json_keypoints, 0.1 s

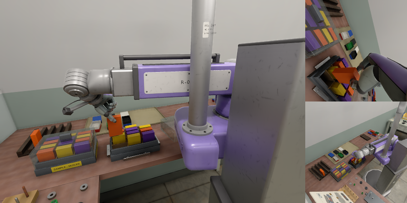R 115 475 186, 17 -46 -87, 94 34 1, 2, tips 15 32 122, 15 65 123, 7 33 70, -8 29 65, -16 31 56. Base. Camera -431 292 441, 95 2 -33, 1 -100 -5
{"arm": {"points": [94.7, 530.0, 290.5, 105.2, 471.5, 185.7, 125.5, 478.8, 185.8], "thumb": [14.9, 32.1, 121.8], "index": [15.4, 64.7, 122.5], "middle": [6.7, 32.6, 69.7], "ring": [-7.6, 28.7, 64.7], "little": [-16.4, 30.7, 56.3]}, "base": [0.0, 0.0, 0.000]}

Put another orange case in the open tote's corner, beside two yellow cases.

{"arm": {"points": [89.9, 521.7, 257.0, 97.6, 461.0, 153.3, 116.8, 466.8, 153.2], "thumb": [15.9, 42.8, 118.6], "index": [16.3, 55.3, 120.6], "middle": [6.7, 32.1, 70.1], "ring": [-7.8, 29.0, 63.4], "little": [-15.9, 30.6, 56.9]}, "base": [-0.1, -0.3, 0.000]}
